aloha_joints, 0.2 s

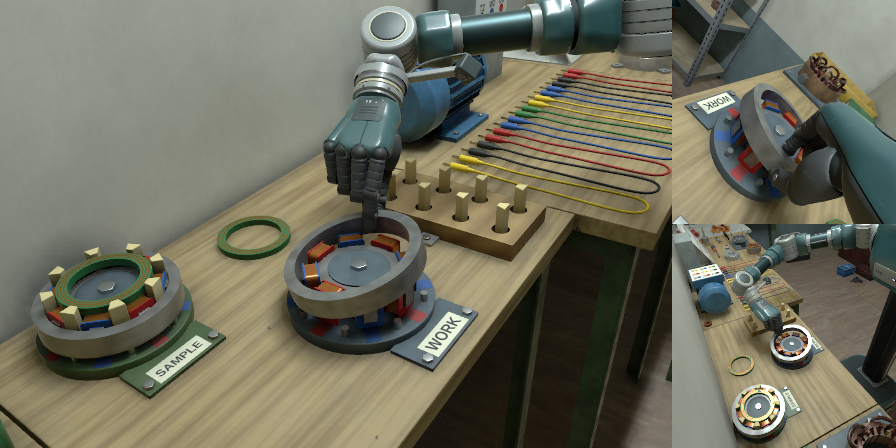R joints 73 42 -79 78 132 -75 -83, 522 -66 69, -11 28 -95, -32 90 30, 0, tips 17 39 123, 16 60 126, 7 45 63, -10 43 56, -22 42 51. Torso joints 607. Base. Camera 180 420 418, 54 -66 -51, -79 -60 -6
[1.268, 0.729, -1.387, 1.361, 2.299, -1.309, -1.457, 0.00, 0.017, 0.039, 0.123, 0.016, 0.060, 0.126, 0.007, 0.045, 0.063, -0.010, 0.043, 0.056, -0.022, 0.042, 0.051, 0.607, 0.000, 0.000, 0.000]

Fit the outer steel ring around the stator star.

[1.227, 0.726, -1.364, 1.328, 2.336, -1.320, -1.507, 0.00, 0.017, 0.057, 0.116, 0.022, 0.026, 0.108, 0.007, 0.045, 0.063, -0.010, 0.042, 0.056, -0.021, 0.041, 0.052, 0.607, 0.000, 0.000, 0.000]
